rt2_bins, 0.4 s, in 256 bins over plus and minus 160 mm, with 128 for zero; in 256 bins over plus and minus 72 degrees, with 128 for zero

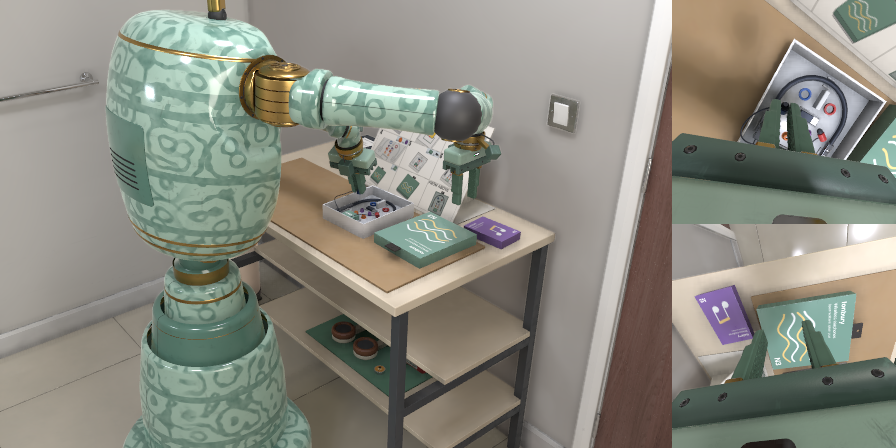R 509 -322 151, 0 -1 -100, -100 -6 0, 43. L 460 -7 75, 32 12 -94, 36 -93 1, 10. Base. Camera -641 -1323 844, 55 70 -45, 79 -62 -1

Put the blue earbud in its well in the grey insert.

0 128 128 128 128 128 128 155 136 118 119 140 96 89 237 128 128 128
